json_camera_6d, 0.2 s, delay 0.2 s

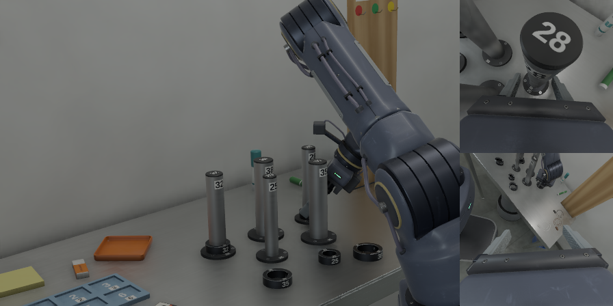R 605 -104 1244, -65 59 48, -4 -66 75, 110. L 165 107 1476, -56 73 39, 29 -26 92, 65. Camera 1332, -4 -96 -26
{"right": {"position": [0.605, -0.104, 1.244], "rotation": [-0.758, -0.472, -0.450, -0.039, -0.657, 0.753], "gripper": 0.110}, "left": {"position": [0.165, 0.107, 1.476], "rotation": [-0.775, -0.628, 0.067, 0.291, -0.261, 0.920], "gripper": 0.065}}

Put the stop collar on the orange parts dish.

{"right": {"position": [0.605, -0.104, 1.244], "rotation": [-0.758, -0.471, -0.451, -0.039, -0.658, 0.752], "gripper": 0.110}, "left": {"position": [0.163, 0.114, 1.478], "rotation": [-0.775, -0.629, 0.066, 0.292, -0.263, 0.920], "gripper": 0.025}}
